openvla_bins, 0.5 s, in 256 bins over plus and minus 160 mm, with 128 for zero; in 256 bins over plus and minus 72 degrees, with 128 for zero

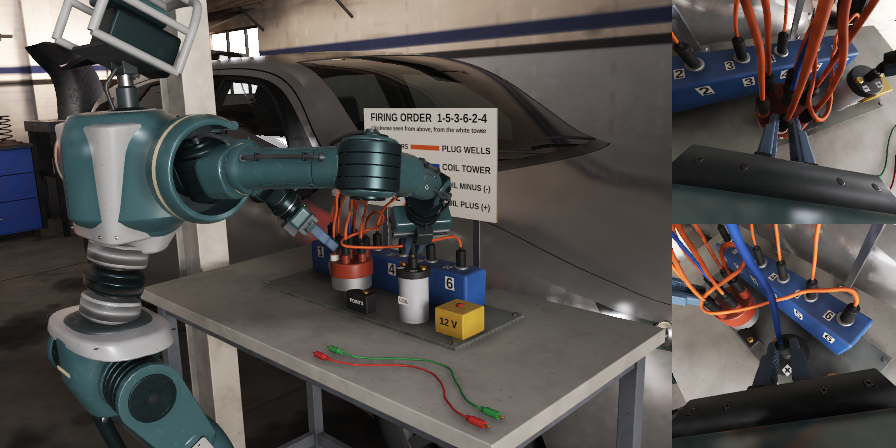R 158 46 1347, -4 56 83, 99 -8 10, 16. L -11 44 1480, 72 64 29, 21 20 -96, 15. Base. Camera 1330, -5 -98 -22

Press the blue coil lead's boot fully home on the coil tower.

129 140 132 128 128 128 0 128 128 128 128 128 128 0 128 128 128
